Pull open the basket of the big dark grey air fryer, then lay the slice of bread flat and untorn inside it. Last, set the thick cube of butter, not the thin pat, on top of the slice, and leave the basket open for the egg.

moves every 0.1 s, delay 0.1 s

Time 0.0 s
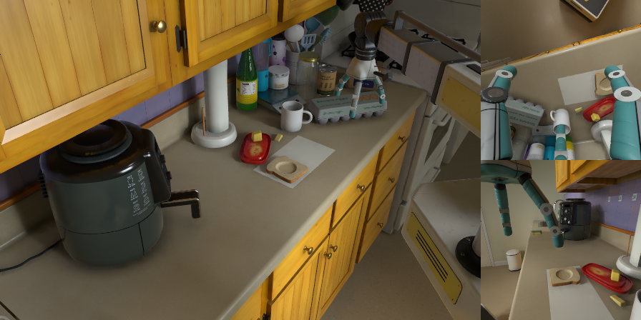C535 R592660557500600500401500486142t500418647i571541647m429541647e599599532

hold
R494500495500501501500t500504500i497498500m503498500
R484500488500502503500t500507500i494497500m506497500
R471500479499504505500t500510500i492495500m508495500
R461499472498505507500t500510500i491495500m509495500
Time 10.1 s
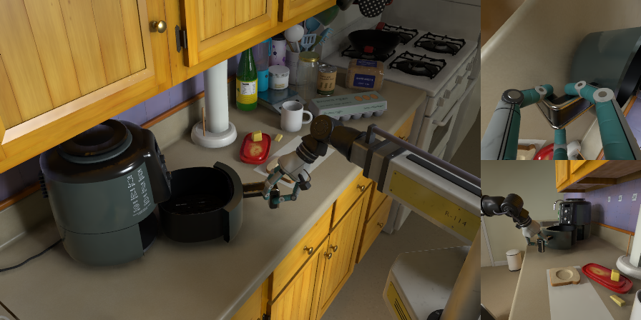C535 R520696485441580489423448538034t500477645i519504644m470516648e572647472

Rm500500499
Rt500497500i502503500m499501499
Rt500491500i508509501m496503499
Rt500485501i514513502m493505499
Rt500481500i518517502m492506499
Rt500486501i517515501m492506500
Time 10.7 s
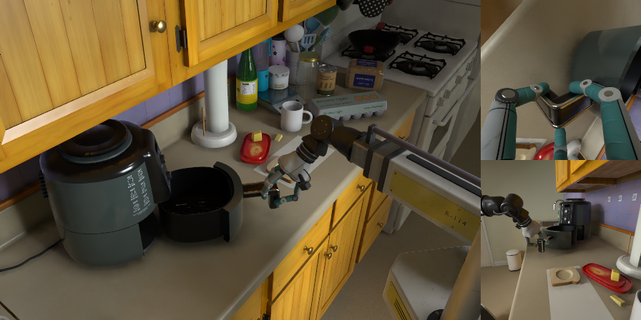C535 R521696486441580490424448538051t500468646i527512645m466518647e573647472

Rt500490501i511508501m492505500
Rt500494501m493504500
Rt500496500m496502500
Rm499501500
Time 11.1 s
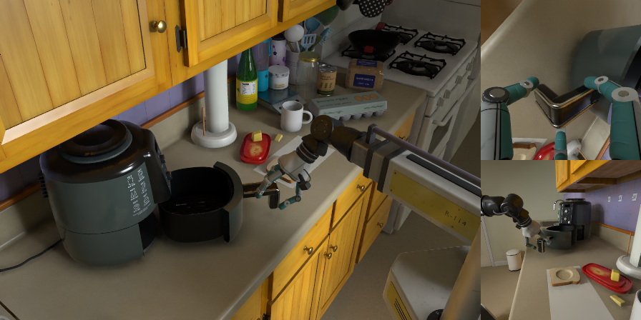C535 R521696486441580490424448538082t500452647i542525646m457525647e573647472

Rm501500500
hold
Rm501499500
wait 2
R512499501
R526499503
R540499509501499500500
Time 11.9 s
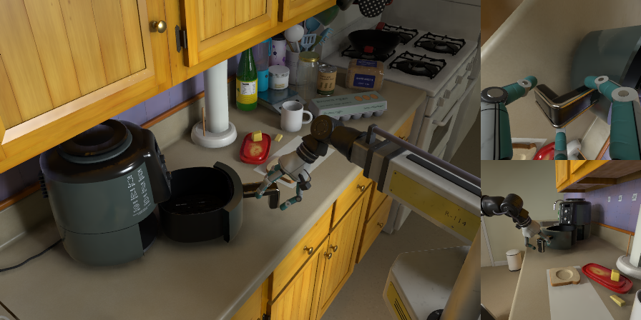C535 R522696486441580490424448538084t500450647i543525647m456525647e574647472

R544500518502498501500
R538500533503498501500
R528499545505499502500
R517500552508501502500
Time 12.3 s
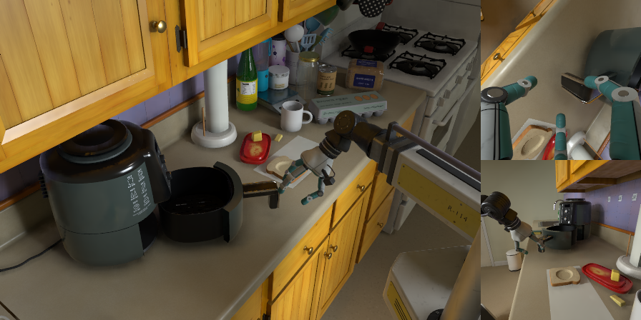C535 R538695493440579491423446535084t500450647i543525647m456525647e587647477

R511501553511502501500t500502500i499499500m501499500
R506502549514503498500t500505500i496497500m504498500
R504502543517503496500t500508500i493496500m507496500
R502502534519504495500t500510500i490495500m510495500
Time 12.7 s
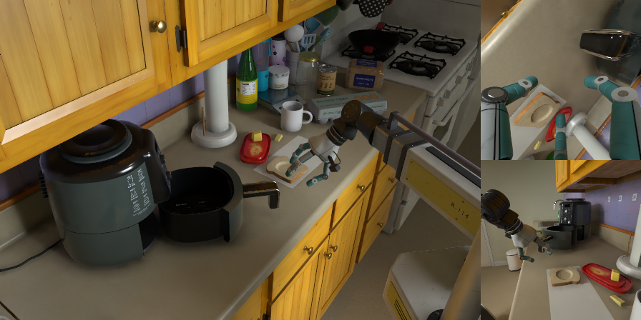C535 R544696514439579503425441529081t500452647i542524647m457524647e591647489

R501502530519504493500t500511500i490494500m510494500
R500503530516503491500t500503499i496497499m504498499
R500505532513503488500t500510498i488493497m512493497
R500511531506501485500t500502500i499499500m502499500
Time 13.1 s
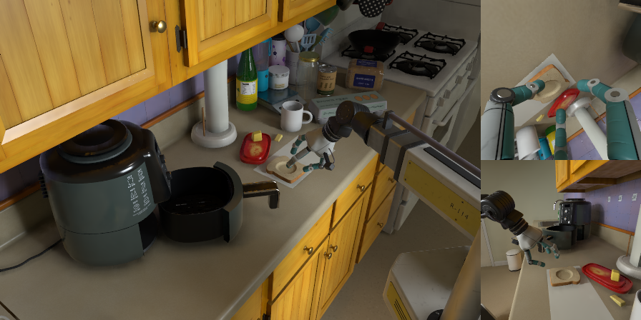C535 R544697528447581526420442517058t500463646i532518646m467519647e588647490

R500515528498499483500t500504500i495497499m505497499
R501517525492498483500t500498501i503502501m498501501
R501515520489498484500
R500512514490499487500
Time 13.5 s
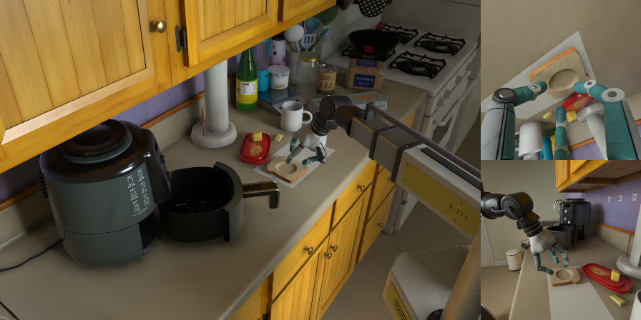C535 R545702540466590526409461516048t500467646i527516645m472516646e578647502

R500508510491499491500i501501501
R500505506494499494500
R501502504496499496500
R500501501
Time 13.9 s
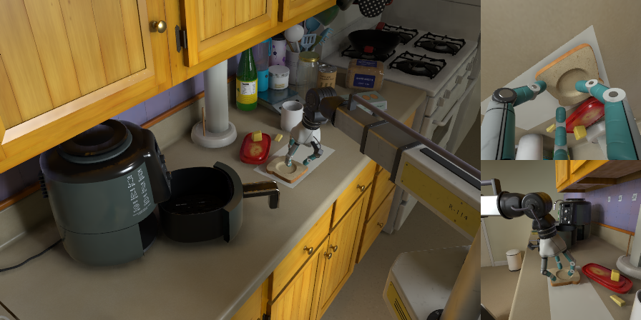C535 R546706544478597514405476518052t500466646i530517647m471517646e571647514

hold
hold
R500502504497500498500
R500503508493500496500
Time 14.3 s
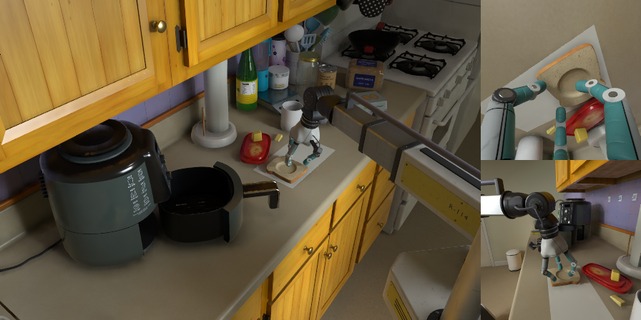C535 R546707544480597512404478518052t500466646i530517647m471517646e570647515

R500504513488500494500
R500502514486500493500
R500501513488500493500
R501500509492500495500
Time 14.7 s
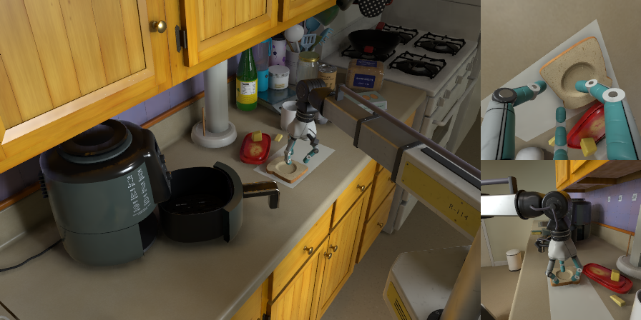C535 R546708549489599496403490521052t500466646i530517647m471517646e565647527

R501499504
hold
hold
hold
R500503500
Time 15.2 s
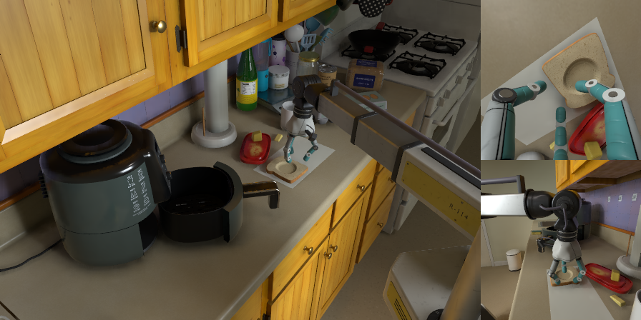C535 R546708550492599491402494521052t500466646i530517647m471517646e563647534

R500508500e499509501
R500515500e499515501
R500516500e499517501
R500512500e500512501
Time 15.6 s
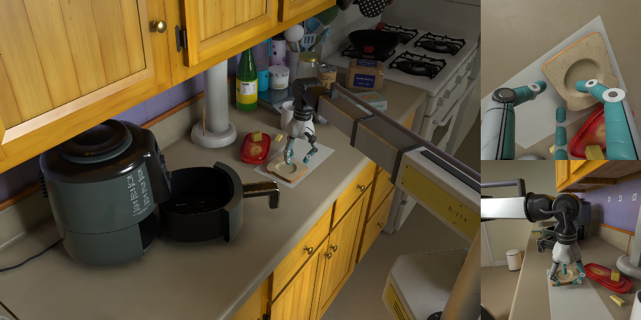C535 R546711550492599491402494521052t500466646i530517647m471517646e563650533

hold
R499502501499500500500
Ri499499499m499499501
Rt500502500i494496498m503497500
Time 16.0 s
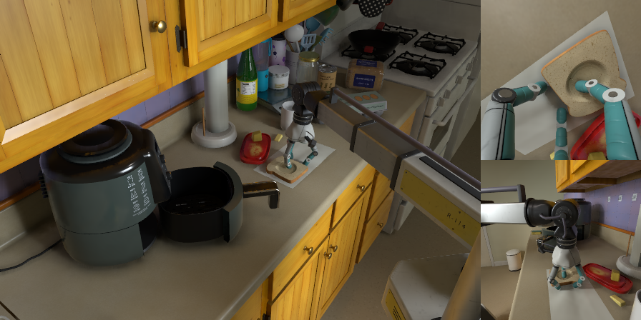C535 R546713550493599492402494521052t500467645i530518647m471518645e563653533

Rt500505499i490494497m507494499
Rt500507499i490494497m509493498
R499501500
Rt500504500i497498500m504497500
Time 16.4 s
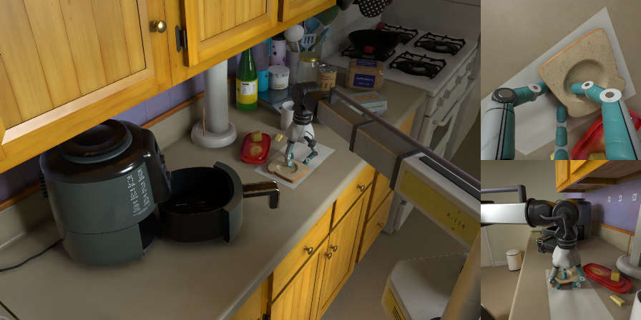C535 R547714550493599492402495521041t500469644i522513644m475516644e562653534

Rt500499502i504502502m496502502
Rt500497502i506503503m494504503
hold
hold
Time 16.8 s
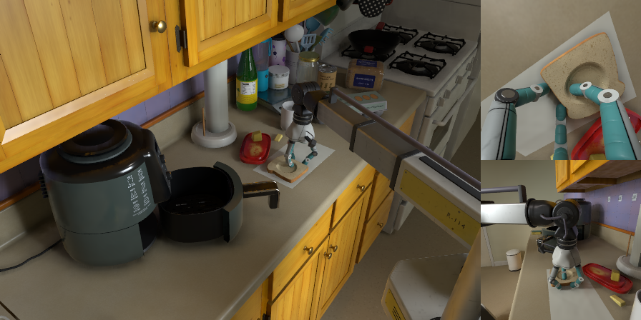C535 R547714550493599491402495521037t500472645i522513645m478513644e562653534

Rt500498502
Rm496502502
hold
hold
R498502501
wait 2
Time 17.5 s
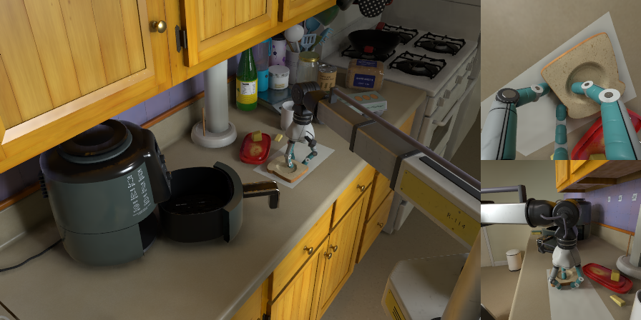C535 R547714550493599491402495521039t500472645i524514646m477514645e562653534

hold
Rt500500501i497499499m499500501
R497501501t500502500i494497498m502498500
Rt500503500
Ri496497499
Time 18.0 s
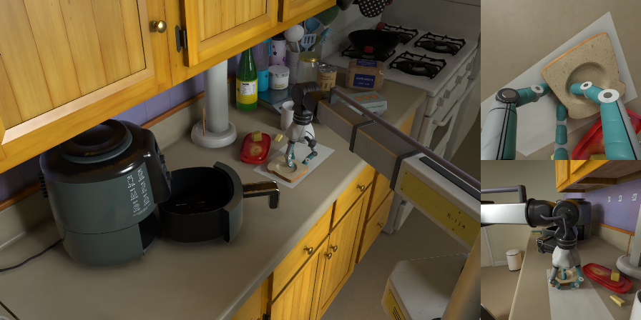C535 R547714550494599491402496521036t500472645i521513645m478514644e562653534

Rm502498500
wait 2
Rm501498500
hold
Rt500499501i504502500m497501501
Rt500494502i509505502m492504502
Rt500491502i512507502m489506503
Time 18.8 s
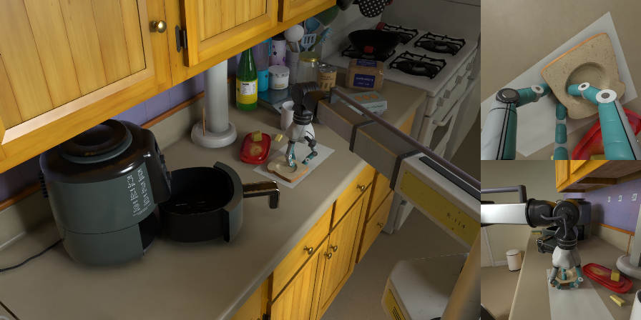C535 R547714550494599491402496521033t500473644i519511645m480512644e562653534

Rt500490503m488506503
Rt500490503i507504501m488507503
Rt500489503i505503500m487508503
Rt500488503i504502500m486508503
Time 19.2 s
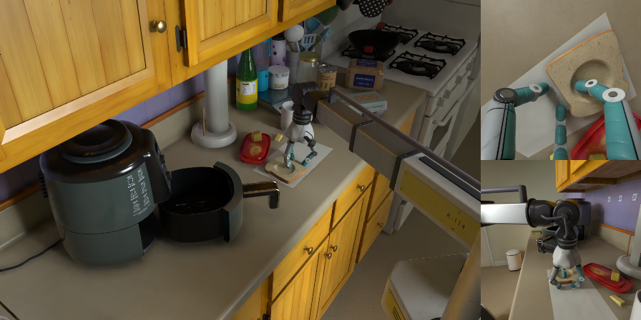C535 R546714550493599491402495521045t500470644i530517646m476514644e562653534

Rt500487504m485509504
Rt500486504i502501501m485509504
Rt500485504i500500501m484510504
Rt500484504i499499500m483510504
Rt500483504i498499500m482511504
Rt500482504m481511504
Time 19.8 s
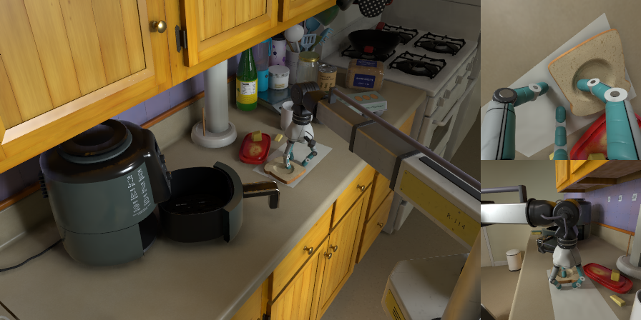C535 R546714550493599492402495521050t500469645i532518647m473515644e562653534

R500502500t500481504m481512504
Rt500480505m480512505
Rt500479505m479513505
Rt500477505m478513505
R499502502500500500500i498499500
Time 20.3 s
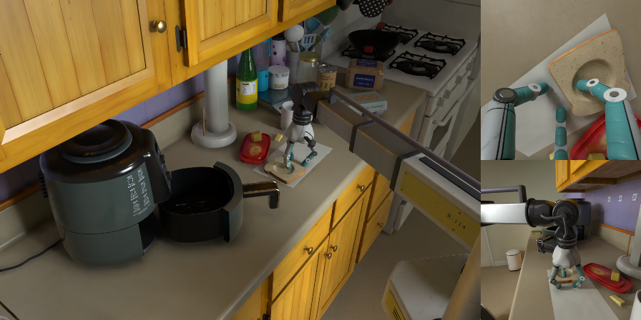C535 R546714550493599492402495521050t500470645i532518647m473516645e562653533

Rt500476505
Rm477514505
Rt500476504m477515505
Rm476516505
Rt500494503i497498500m493505504
Rt500501502i495497500m501501502
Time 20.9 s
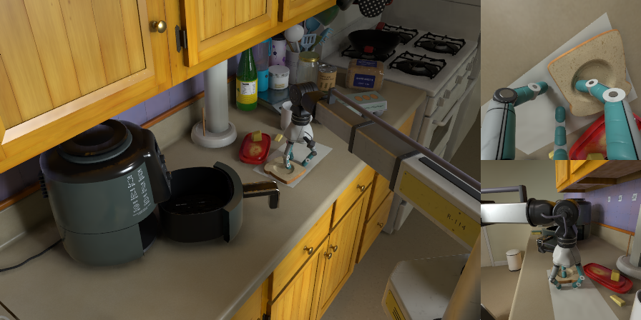C535 R546713550495600494402496520049t500468645i530518647m472515645e561653533

Rt500502502m502500502
Rt500502501i495497499
Rt500502501i495497499
R498502503t500502501
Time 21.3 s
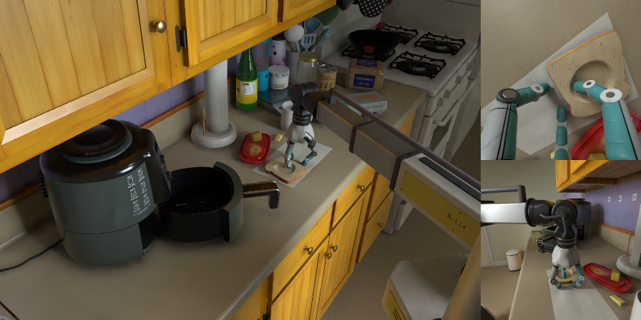C535 R547713550495600494402496521044t500472645i527516647m474517645e561653533

Rt500499501i498499499m499498501
Rt500502500i494497498m503495500
Rt500503500i494496498m504495500
Rm504495500
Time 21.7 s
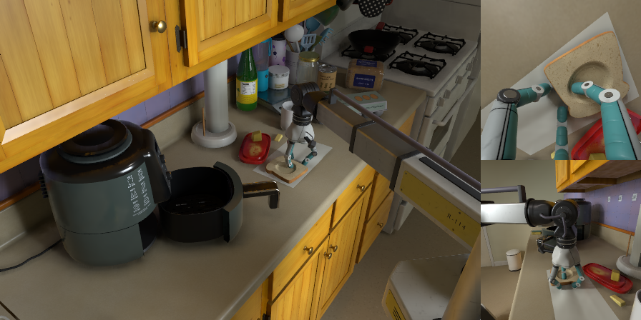C535 R547714550495600494402496521041t500473645i523514646m474518645e562653533

hold
hold
hold
R497501502497500504500t500503500i497499499m503496500
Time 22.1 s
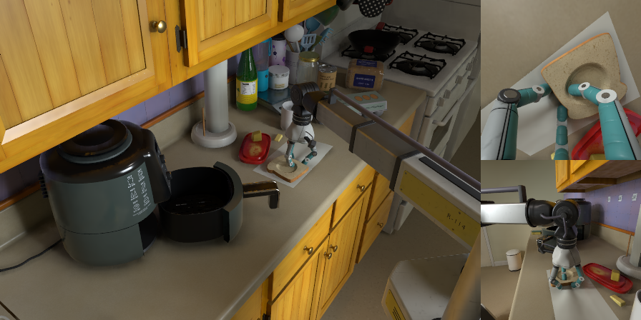C535 R547714550495600493402496521035t500474645i519511645m477516644e562653533

R497500502495500505500t500504500i497498499m503496500
Rm503496500
hold
hold
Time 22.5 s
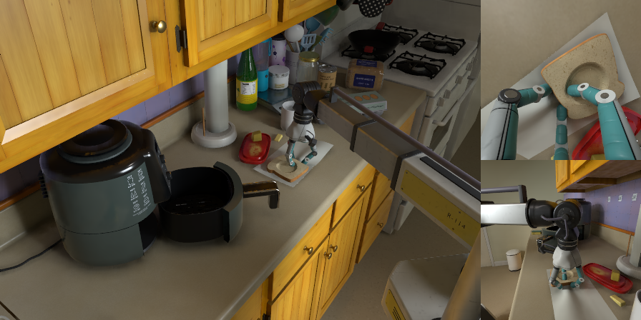C535 R547714551492599489402495521031t500475644i518510644m479514644e563653535

hold
hold
R497499500t500504500i497499499m502497500
R497496500e502495499
R497493500m503497500e502493499
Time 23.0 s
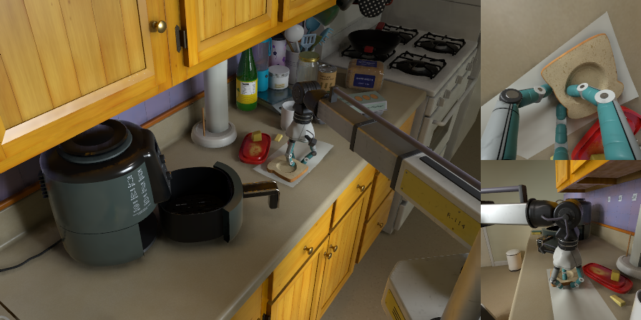C535 R546714551492599489402494521028t500477645i517510644m480512644e563653535

Rt500502500i499499500m501499500
R500497500500500501500t500499501i502501501m498501501
Ri503501502
Rt500495502i506504503m496502503
